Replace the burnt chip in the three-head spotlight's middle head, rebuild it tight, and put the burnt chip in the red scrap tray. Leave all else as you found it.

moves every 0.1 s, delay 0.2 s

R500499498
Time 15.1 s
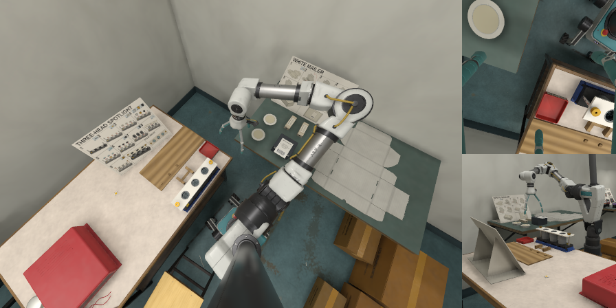C569 R507693350500600500429500430175t500404700i583548700m417548700e591601326

hold
R500498498501500501500
R500496497501499503500
R501494495502499505500
R500493492503498508500
R499491491504497509500
R496491488505495511500e531532493
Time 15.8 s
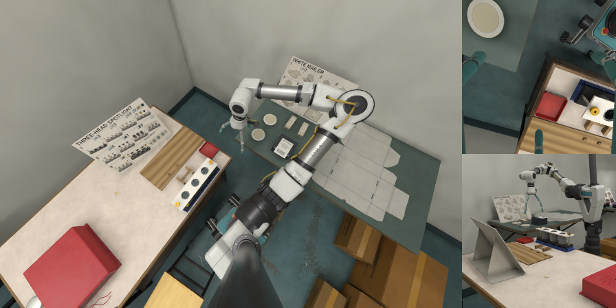C569 R507692349497600501429498429175t500404700i583548700m417548700e595603325

R494490487506494512500e530536494
R490491485506493513500e529541497
R488490485506493512500e524539499
R486491484506493512500e519538500
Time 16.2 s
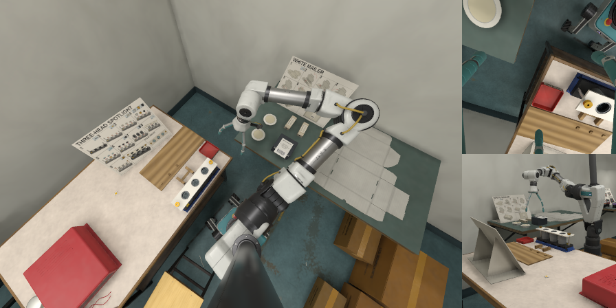C569 R506689346485599506433494426175t500404700i583548700m417548700e604613323

R486491485505493510500e515533501
R487492487505494509500e510530502
R490493490504495506500e507522502
R493495493502497504500
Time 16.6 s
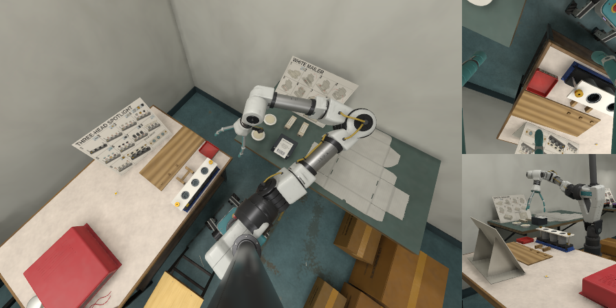C569 R501687343472595510440491421175t500404700i583548700m417548700e609623323

hold
R497498497
hold
hold
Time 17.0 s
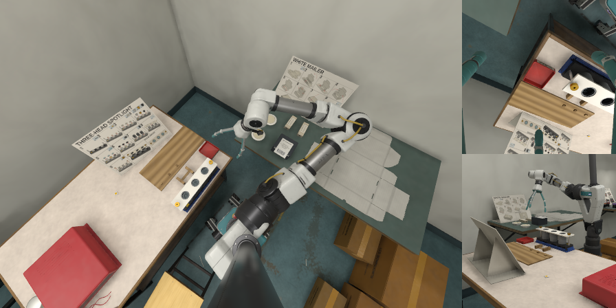C569 R499685341467594511443490418175t500404700i583548700m417548700e610626323

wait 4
R498497498
hold
hold
hold
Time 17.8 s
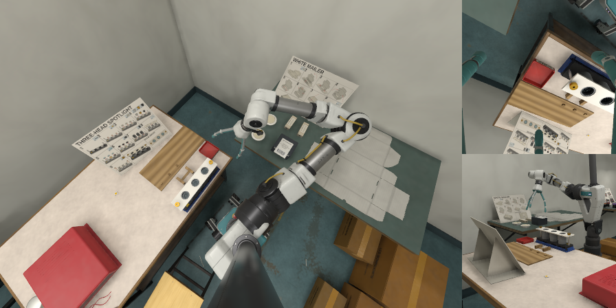C569 R498685341467594511443490418175t500404700i583548700m417548700e610626324

R499498498
hold
R498499498
R498500498499500501500e502508501
R497501498497501502500e502514503
R496502497496501503500e502520505
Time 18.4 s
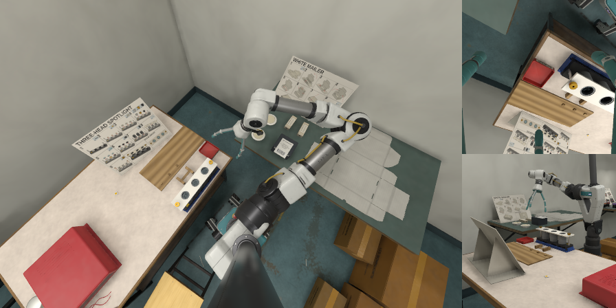C569 R498685340467594511443490418175t500404700i583548700m417548700e610626324

R494503496495501503500e501524508
R492505495494501503500e499527510
R489506494492501503500e495530514
R487507493491500503500e494532515
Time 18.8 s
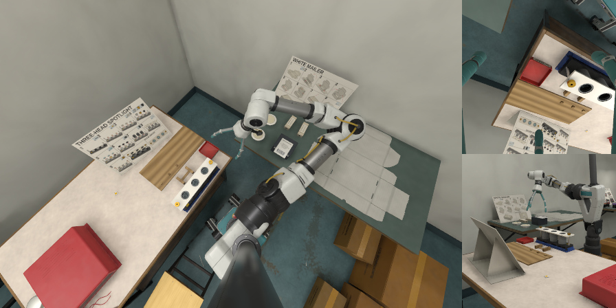C569 R497687340464593507443484420175t500404700i583548700m417548700e610634327

R483507490491499503500e489532518
R480507488491498503500e484532521
R476507485491496502500
R474506483491494501500
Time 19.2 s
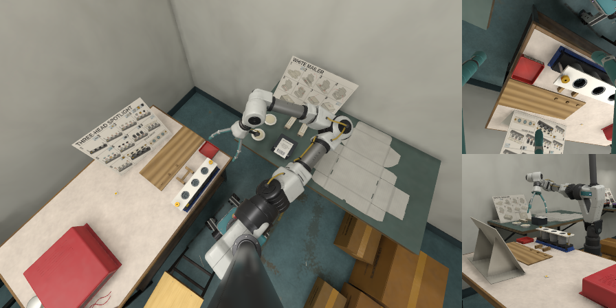C569 R492689337461592498444474422175t500404700i583548700m417548700e606645333

R472506481492493499500e468525528
R470505479493492498500e461519529
R469503478495491496500e459510529
R470501477497490494500e454503529
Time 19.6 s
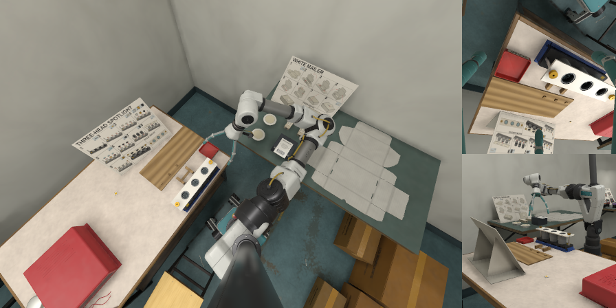C569 R484692331461591486449466421175t500404700i583548700m417548700e595655342

R472500477499489493500e452497527
R474499478501489491500e450492526
R477499480503490490500e451484522
R479497483505491489500e452478519
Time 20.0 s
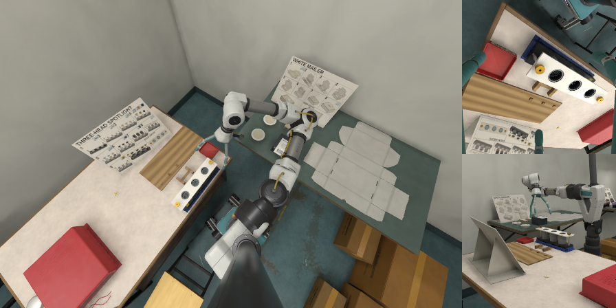C569 R476692324469593480456468416175t500404700i583548700m417548700e580655352

R483496485507492489500e454472514
R486496488509493489500e458470511
R489496491509494489500e461468507
R492496494510495490500e467469504
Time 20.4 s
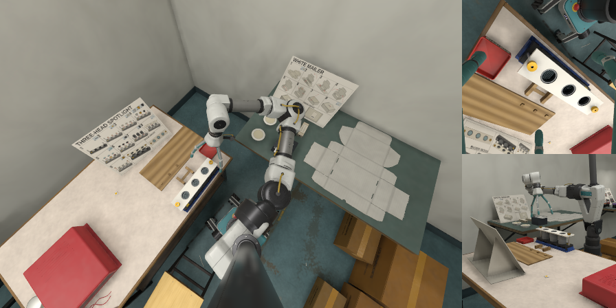C569 R471692320482597483461478411175t500404700i583548700m417548700e564647357

R494495496510496490500e471470502
R496494498509497492500e477474500
R497495499508498492500e481476499
R498495500507498494500e487481498
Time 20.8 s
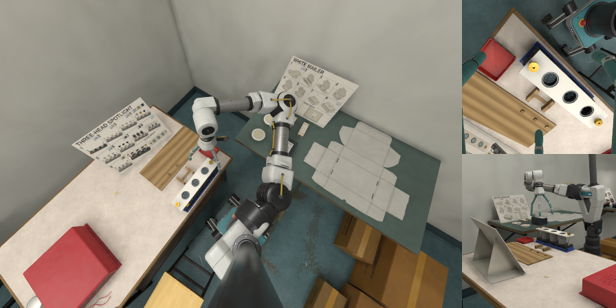C569 R470691319494600493463491407175t500404700i583548700m417548700e554637359

R499496500506499496500e491485499
R500497499504499497500
R500498499
hold
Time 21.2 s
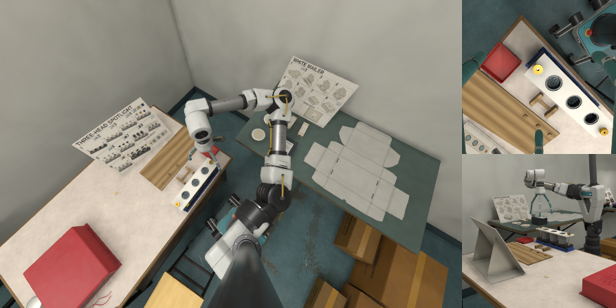C569 R470690320499600499464499407175t500404700i583548700m417548700e549631358

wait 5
R501499498
hold
hold
hold
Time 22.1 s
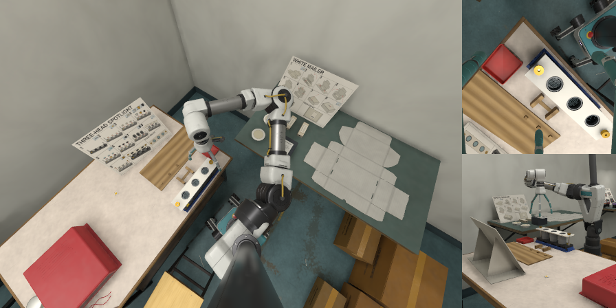C569 R470690320500600500465500406175t500404700i583548700m417548700e548631358

R500499499
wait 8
R500500498
R500506498t500506500i495497500m505497500
R500514498t500512500i490494500m510494500
R499522498t500512500i490494500m510494500
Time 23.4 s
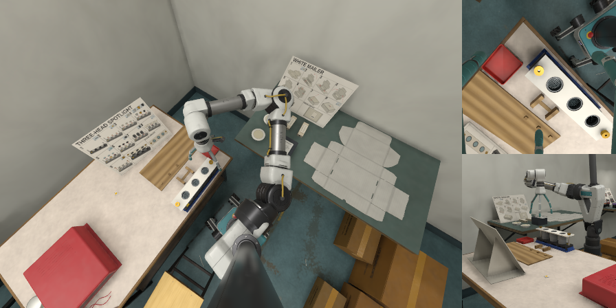C569 R470690320500600500465500406175t500404700i583548700m417548700e548631358

R499527499500499500500t500511500i491495500m509495500
R500530498t500511500i490495500m510495500
R500532498t500511500i490495500m510495500
R500532498500499500500t500511500i491495500m509495500
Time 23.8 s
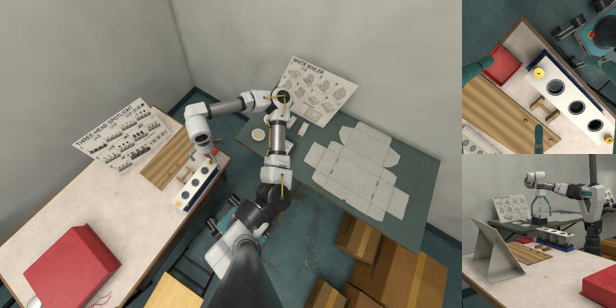C569 R470697320500600500465500406149t500420700i570540700m430540700e548635359

R500531498t500511500i491494500m509494500
R500522498t500511500i491494500m509494500
R500512498500499501500t500511500i490494500m510494500
Rt500511500i490494500m510494500
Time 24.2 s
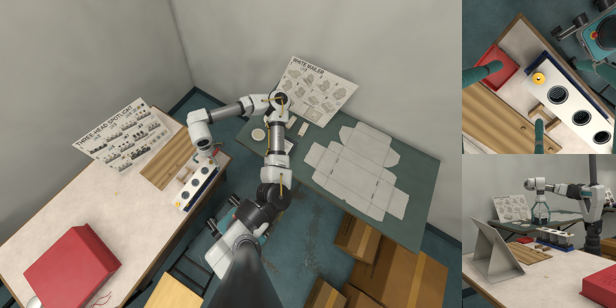C569 R470707320500600500466500406120t500434700i558533700m442533700e549639360

R500500499t500511500i490494500m510494500
Rt500511500i490494500m510494500
Rt500512500i490494500m510494500
Rt500512500i490494500m510494500
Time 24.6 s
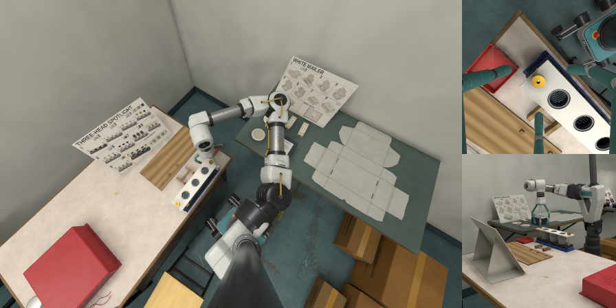C569 R470709320500600500467499406091t500449700i546526700m454526700e549640360

Rt500512500i489494500m511494500
Rt500512500i489494500m511494500
Rt500511500i489494500m511494500
Rt500506500i495497500m505497500
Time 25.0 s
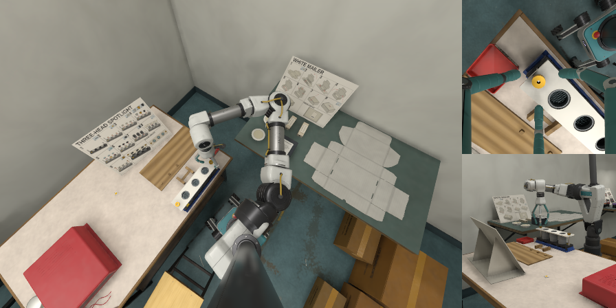C569 R470709320499600500467499406062t500464700i533519700m467519700e549640360

Rt500504500i495497500m505497500
Rt500507498i492495498m508495498
Rt500501500i498499500m502499500
Rt500499500
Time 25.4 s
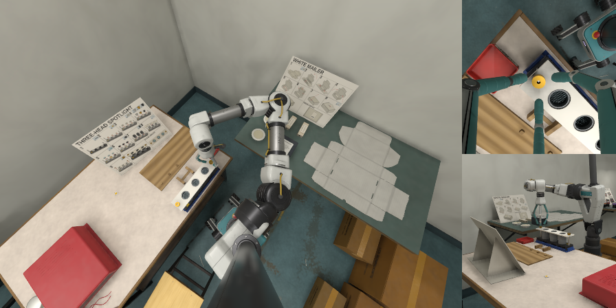C569 R470709320500600500467499406042t500473700i524514700m476514700e549640360

hold
hold
hold
R500500498
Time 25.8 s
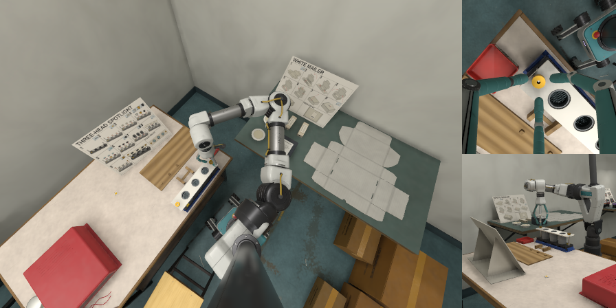C569 R470709320500600500467499406040t500474699i523513700m477513700e549640360

R500502499e503498499
R500504499e502500499
R500505499
R499505498
R500506498
R500506498
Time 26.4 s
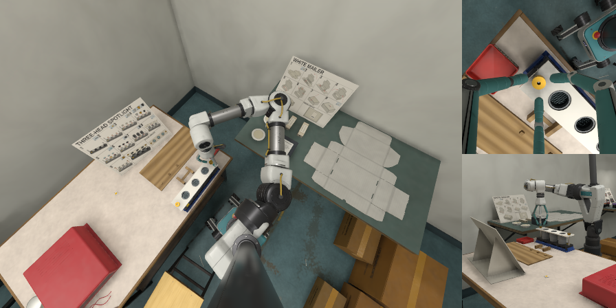C569 R470711320500600500467499406040t500474699i523513700m477513700e549640360

R500506499
R500506499
R500506499
R500506499
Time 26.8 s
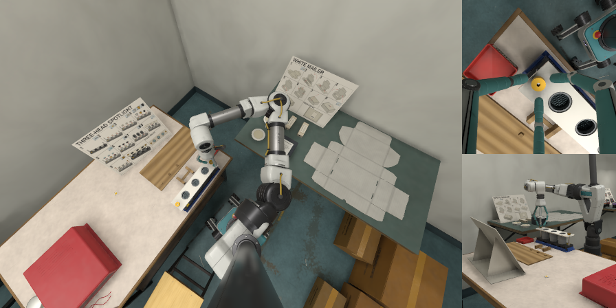C569 R470713320500600499467499406040t500474699i523513700m477513700e549641360

R500506498
R500506498
R499506498
R499505499
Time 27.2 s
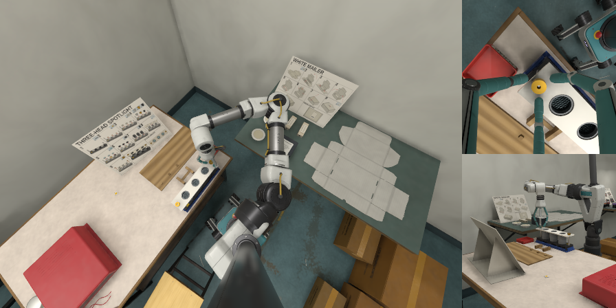C569 R470715320500600500467499406040t500474699i523513700m477513700e549642360

R500499499
hold
Ri499501500
hold
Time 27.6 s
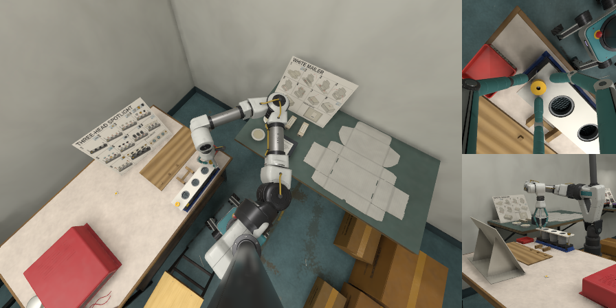C569 R469716320500600499467499406040t500474699i523513699m477513699e549642360

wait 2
R499498498
Rt500503500i498498500m503499500
Rt500505500i496497500m505497500
Rt500505500
Rt500505500i496498500m504497500
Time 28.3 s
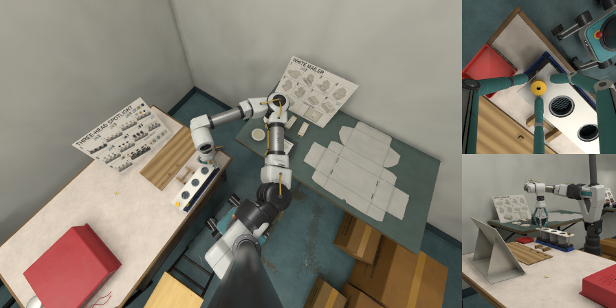C569 R470716320500600500467499406037t500475699i522513699m478513700e549642360

Rt500505500i496498500m505497500
Rt500505500i496498500
Rt500505500i496498500m505497500
Rt500499500i496498500m501500500
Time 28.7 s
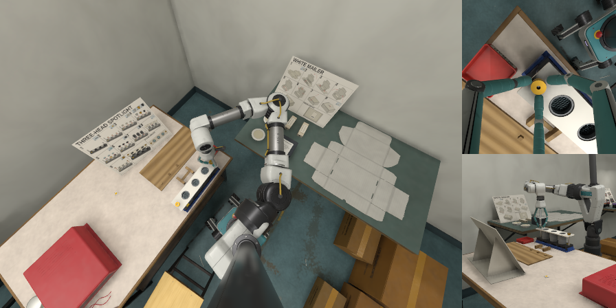C569 R469716320500600500467499406024t500482700i517510699m484509700e549642360

Ri496497500
Rt500507498i494496498m508495497
Rt500514496i486492495m516491494
Rt500514496i486492494m517491494
R500499499501496500500i486492494m516491494
R500499499501476500500
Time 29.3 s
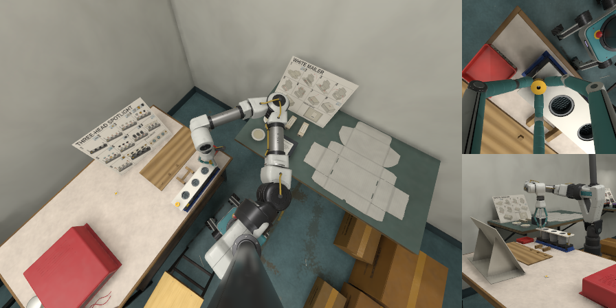C569 R469716320500600500467499406019t500484699i514508700m486508700e549642360

R500498499501452500500
R500498499500433500500i486491494e503505500
R500498499500424500500
R500498498500420500500
